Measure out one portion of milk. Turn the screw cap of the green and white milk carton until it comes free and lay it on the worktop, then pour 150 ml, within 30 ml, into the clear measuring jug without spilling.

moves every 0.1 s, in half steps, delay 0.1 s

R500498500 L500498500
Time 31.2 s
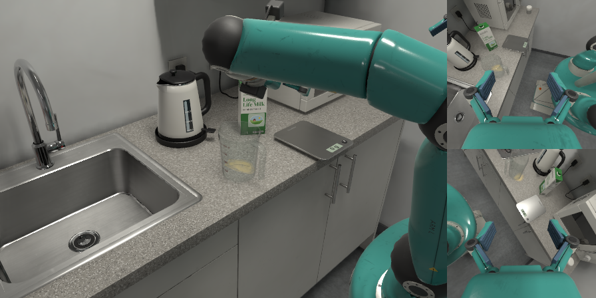C532 R633573484425565513485465592096e683546406 L527570421542553574584507447096e562544339

R497496508 L500498500512514521500
R491494525497500503500 L500498500532538553500
R484494546496500504500 L500498500543552573500
R475492566496500504500 L499498501545556579500
R466494580494502506500 L500498500545556579500
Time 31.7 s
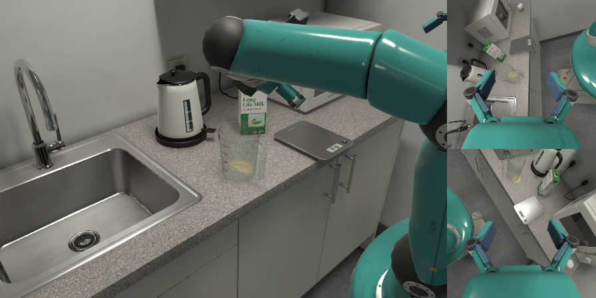C532 R629572494424564511486467593096e683544417 L526570421542552574546558433096e562544339

R456498590491502508500 L500498500545556579500
R449504594491502508500 L500498500547556580500
R443512594491502508500 L500498500547556580500
R439518589493502507500 L500498500544556580500
R438522585493502507500 L501498499544556580500
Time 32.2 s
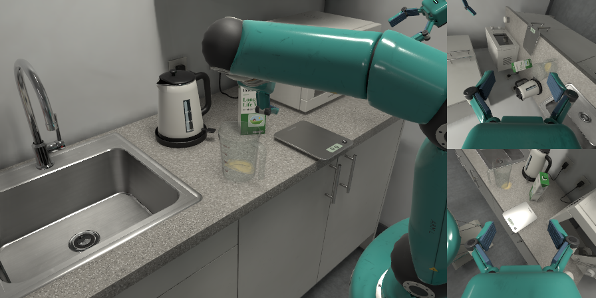C532 R615575519420560506489475596096e677545445 L526570421542552574457583465096e562544339

R432526579491502508500 L501498499545556579500
R431532575490502507500 L500498500545556579500
R428538569491502506500 L500498500545556579500
R424542565493502507500 L500498500545556579500
R421544557493502507500 L501498499545556579500
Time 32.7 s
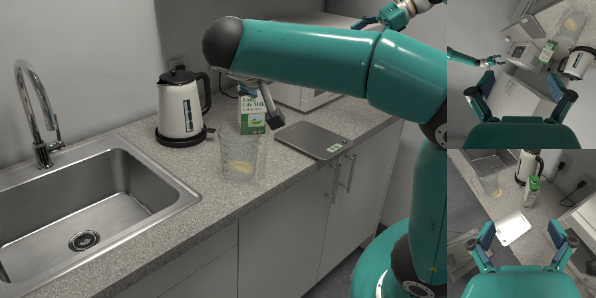C532 R595585539417556502490483598096e666554470 L526570421542552574410529531096e562544339

R420550552491502506500 L501498499547558580500
R420554547491502506500 L501496499547558580500
R419556542491504506500 L500496500545556579500
R419558534491504503500 L500498500545556579500
R417562527491502503500 L501498499545556579500
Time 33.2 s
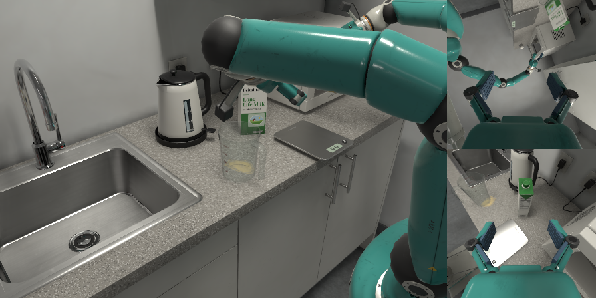C532 R572601551415553498492492599096e651567487 L526570421543552574449447568096e562545339

R419564523491502506500 L500498497534540559500
R419566517491502506500 L501498499517518526500
R436554512494502503500 L501498499503504506500
R459534504496502501500
R476520501
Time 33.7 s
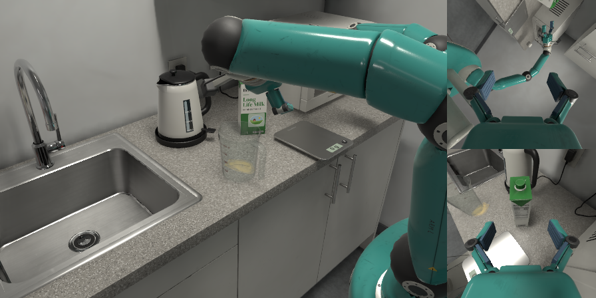C532 R553617555414551495493499600096e637582495 L526570421542553574479427565096e562544339

R480518500499500501500
R483514500499500501500
hold
hold
hold
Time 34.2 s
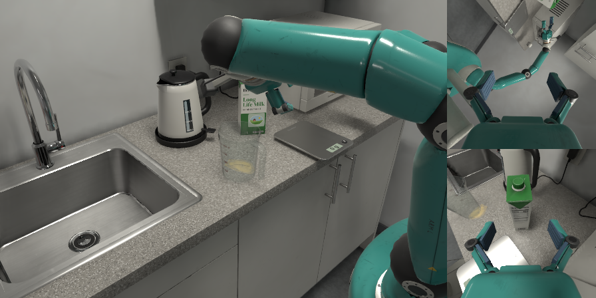C532 R550620556414550494493500600096e635585496 L526570421542553574479427565096e562545339

hold
hold
hold
R501494499 L501496499
L501494499
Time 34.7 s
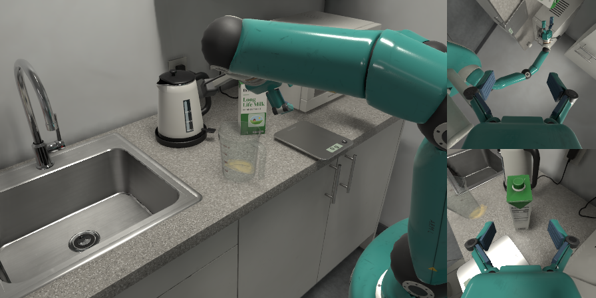C532 R550620556414550495494500600096e635584496 L526570421542553574478427565096e562545339

L501496499
hold
hold
R483512497 L498508516496506507500
R463528497 L495522532491514514500
R446540496 L492530547488518520500
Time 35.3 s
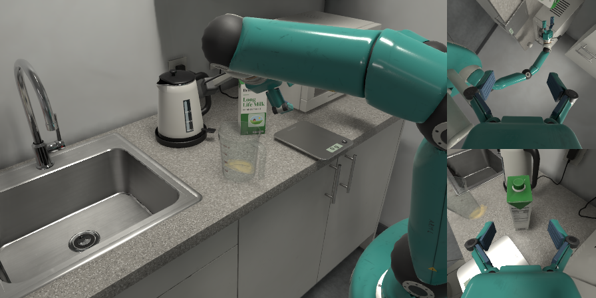C532 R548621555414550494493500600096e632587496 L526571423543556571483428567096e559545342

R441546496 L492534555488520525500
R442544495 L499532559488522528500
R448538495500500500460 L502530559488522528500
R460530496500500500460 L502528562490522530500
R472520497500500500460 L505526562491522528500
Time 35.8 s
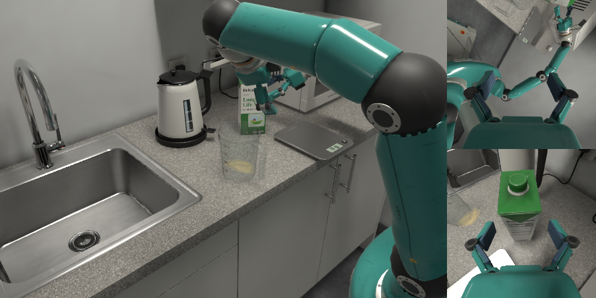C532 R532634554414551494493500600096e621600497 L525581439540574554515436575096e549546356

R486508497 L509522555495518524500
R496500499500500500460 L509516544497514520500
R501496499501500501460 L507506521
R501498499501500501460 L503500506500502503500
R500498500500502500490
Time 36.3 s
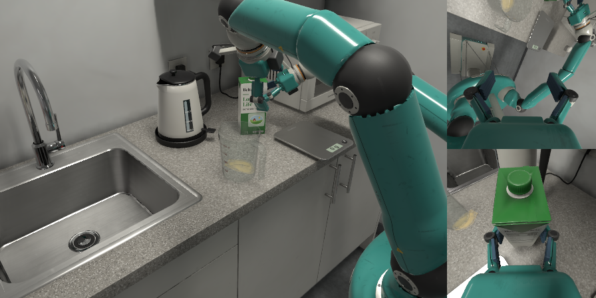C532 R530636554414550494493500600060e619602497 L526586451533582546535444575096e547547365

R500498500500500500490
R500498500500500500490
hold
hold
hold
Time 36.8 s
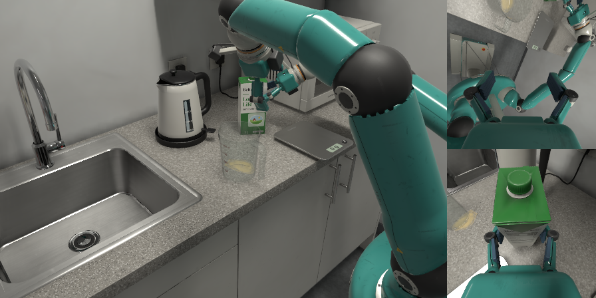C532 R529636554414550494493500600059e619602497 L526586451533582546536444575096e547547365

R506476489503496500500 L504502513498504507460
R515452475506492500500 L507508527497510514460
R526436455513486502500 L512514544497516523460
R538440433520480500500 L517516553497518528460
R544454422523476500500 L522514560497520531463
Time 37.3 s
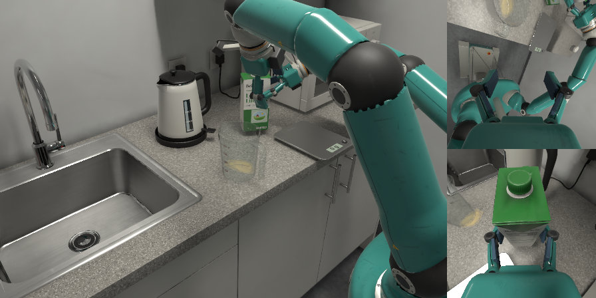C532 R533627547414551491486492599059e627584493 L528588459526587541549451572074e547548373

R547468422523474500500 L524512563499520531500
R545482423521472499500 L527512563499520531500
R542488423521472499500 L530510563499520531500
R544496422523474500500 L534506564502522531500
R542500423523474500500 L540504564504522530500
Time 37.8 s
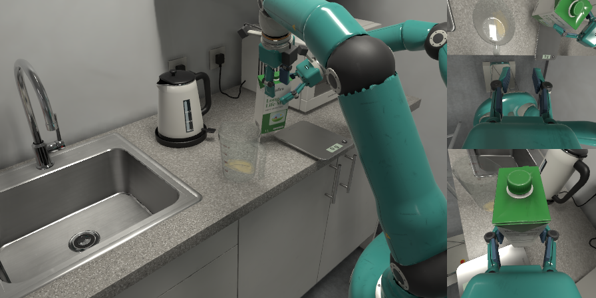C532 R545622525418554483463472589059e640566483 L535592476507593536574471561044e552551389

R537502434518476499500 L551502567504522530500
R528504448514482500500 L558504572504522527500
R517502472507490502500 L557506565504518521500
L549504548504514516500
R501494499 L528500523
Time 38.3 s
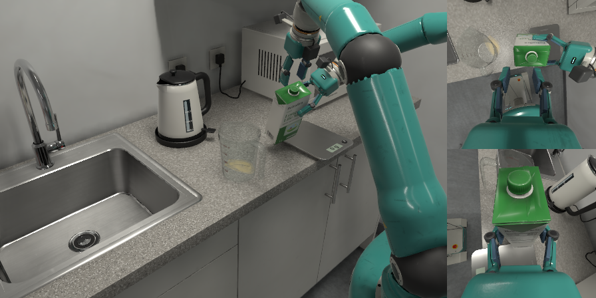C532 R553624512421557478450461578059e645560479 L548594495492592538589490544044e561555403

L508498506501502501500
R500494497501500501500
hold
L501500499
L501514504
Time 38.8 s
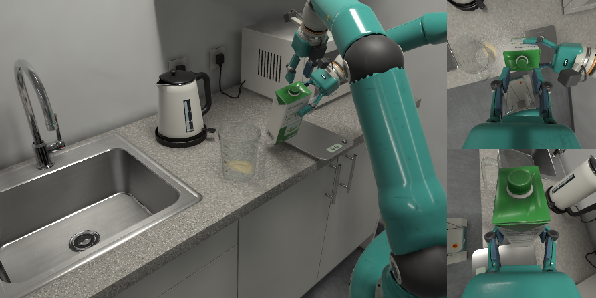C532 R553624512421557478450461577059e645560479 L550595497491592539590491542044e562555404

L500530511
L498540516
L497538517
L498528513
L501518507500500500460
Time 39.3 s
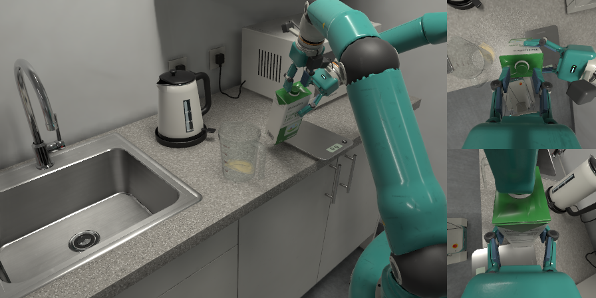C532 R553624512421557478450461577059e645560479 L550604501491592539590491542044e561557407

L500510503500500500460
L500502500500500500460
L501498499500500500463
hold
hold
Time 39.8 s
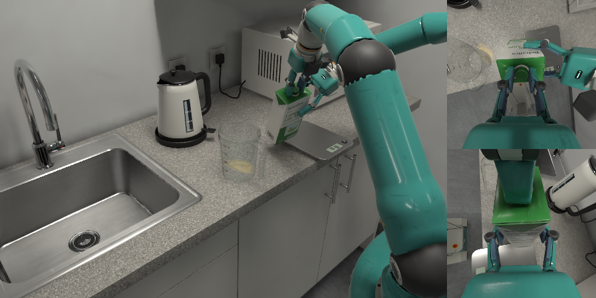C532 R553624512421557478450461577059e645560479 L550606502491592539590491542026e560558408

hold
hold
hold
hold
L501494496
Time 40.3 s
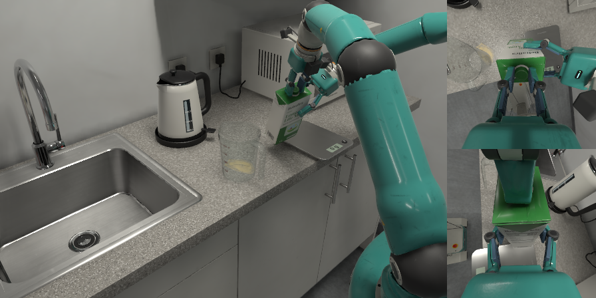C532 R553624512421557478450461577059e645560479 L550606502491592539590491542026e560558408

hold
hold
hold
L501496499505460482500
L500496497508420465500
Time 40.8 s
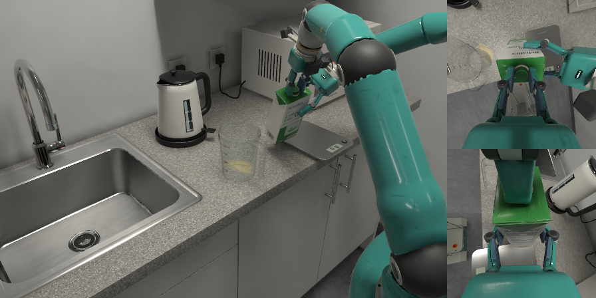C532 R553624512421557477450461577059e645560479 L550606502491592539588489546026e560558407

L500494497509404458500
L501494496509402458500
L503494497509402461500
R503496500 L503494497509404461500
L501496499509404458500
